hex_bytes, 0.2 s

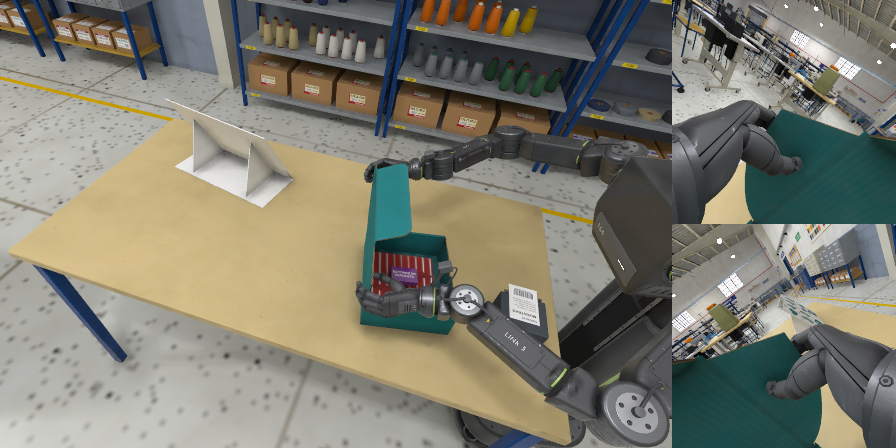R 150 654 818, -75 26 -60, -63 0 78, 33, tips 13 17 105, 18 62 105, 3 62 105, -10 61 102, -23 63 92. L 114 652 461, -62 26 74, 76 0 64, 32, tips 13 -16 105, 18 -61 105, 3 -61 105, -11 -62 102, -24 -63 91. Base. Camera 906, 5 72 69, 100 -7 0

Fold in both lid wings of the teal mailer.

7F57CE7F864B84D860B3280183F80180079B8008007918008007D48018007DA7FF80683E80099C8567A5D9E80D6F57C08008C97E780085E7F38008298017FF8337FF800800800
